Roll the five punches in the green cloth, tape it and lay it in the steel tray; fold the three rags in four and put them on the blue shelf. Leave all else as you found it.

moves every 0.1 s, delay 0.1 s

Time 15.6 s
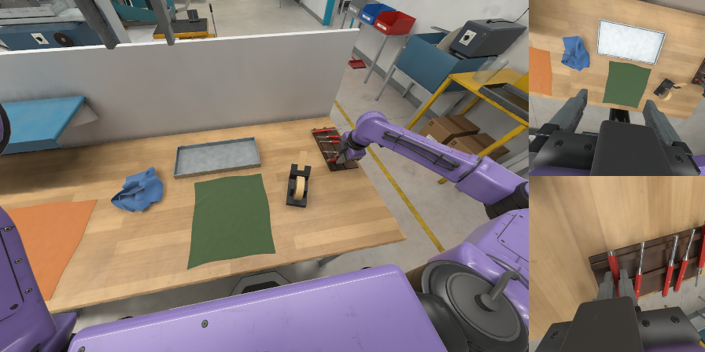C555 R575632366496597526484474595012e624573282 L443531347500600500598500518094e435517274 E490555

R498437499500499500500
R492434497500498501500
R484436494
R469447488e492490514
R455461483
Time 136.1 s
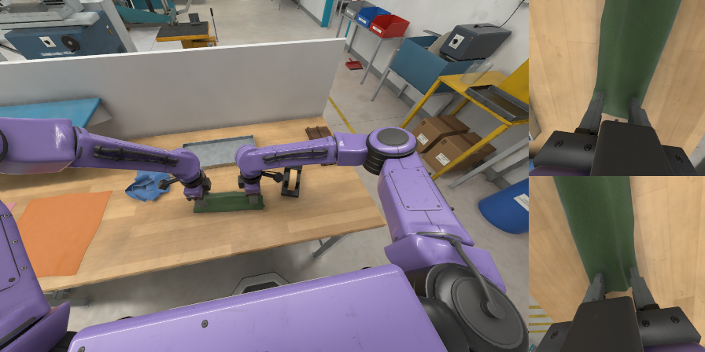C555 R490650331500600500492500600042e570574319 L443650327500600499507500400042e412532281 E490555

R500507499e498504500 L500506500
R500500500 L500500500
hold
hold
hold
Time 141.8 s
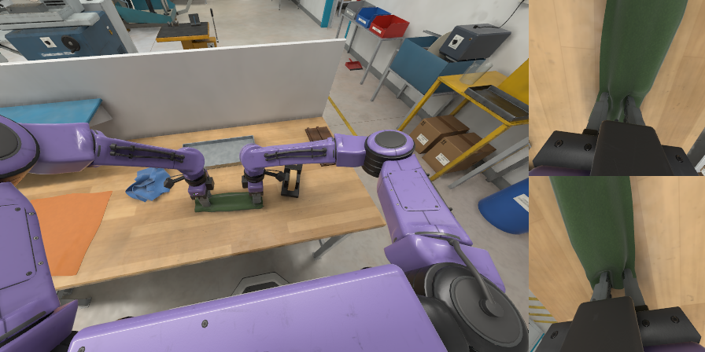C555 R492653331501599490492510599022e570575319 L445653328501599490508490401027e412538285 E490555

L499502499499500500497
R501502499499500500497
L500502499499500500497
R500502499499500500497
L500502499500500500497
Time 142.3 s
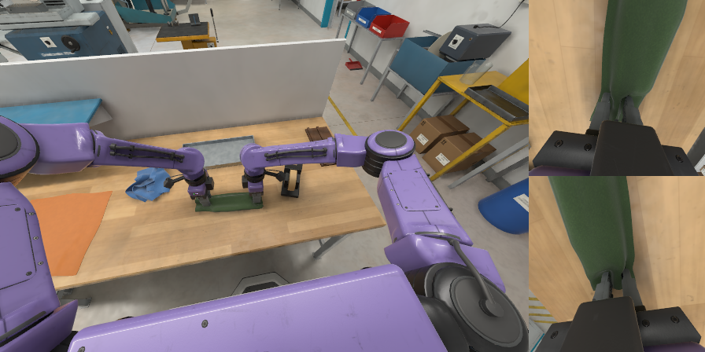C555 R492653331501599490492510599018e571575319 L445653328501599489508489401024e412538285 E490555

R501502500500500500497
R501502500
R501502500500500499497
hold
R501502500500500499497
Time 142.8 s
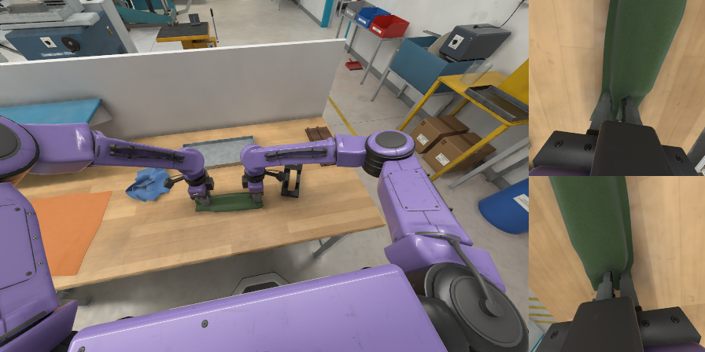C555 R492653331501599489492511599014e571575319 L445653328501599490508490401023e412538285 E490555

hold
R501502500500500500497
hold
R501502500500500500497
hold
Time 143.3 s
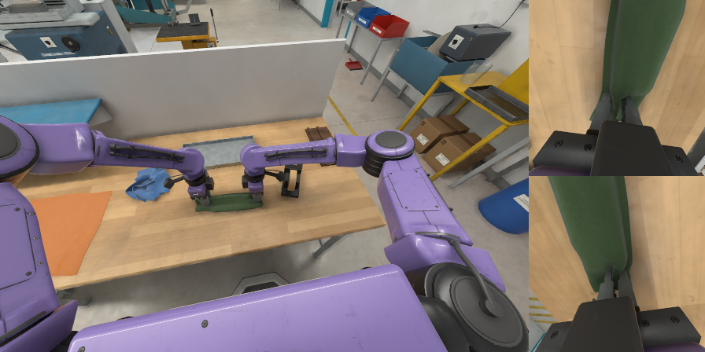C555 R492653331501599490492510599008e571575319 L445653328501599490508490401022e412538285 E490555

hold
L500502499500500500497
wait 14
L500502499499500501490
L500502499499500501490
L500502500499500500493
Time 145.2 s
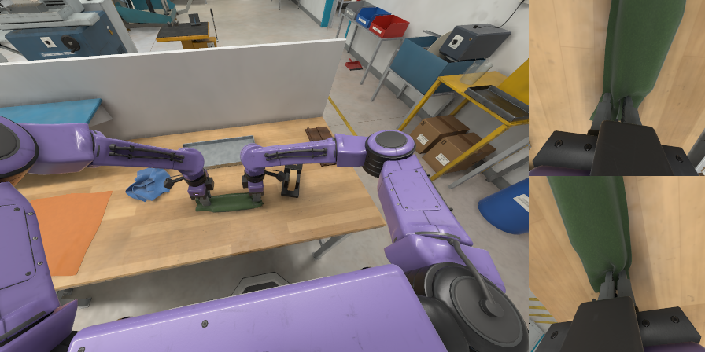C555 R493653331501599490492510599008e571575319 L445653328501599490508490401014e412538285 E490555

L500502500500500500493
hold
R500501500 L500501499
hold
hold
hold
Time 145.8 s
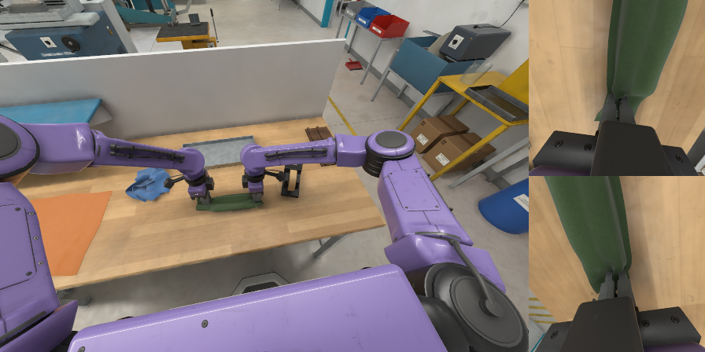C555 R492653331501599490492510599008e571575319 L445653327501599490508490401008e412538285 E490555

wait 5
R501500499501500500500 L500500500501500500500
R501498499502500500500 L500498500502500500500
R501495500504500500500 L500495500504500500500
R500492500505500500500 L500492499505500501500
R500490500506500500500 L500490500506500501500
